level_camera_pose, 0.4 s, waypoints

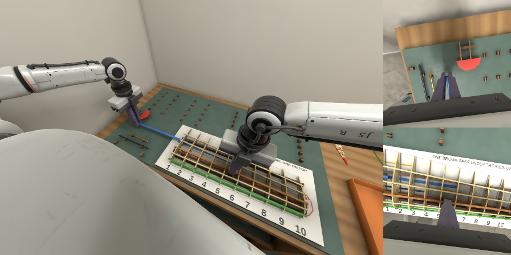R 142 430 183, -1 100 0, 90 1 -43, 0. L -264 451 432, -1 100 1, 43 0 90, 9. Base. Head 34 49. Camera 503, 0 75 66, 100 0 0
R536607296499600500590501457000 L434613358499600501543500590009 B500500500 E500500

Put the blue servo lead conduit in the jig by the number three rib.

R536608296499600500590501457000 L436613357499600501543500590005
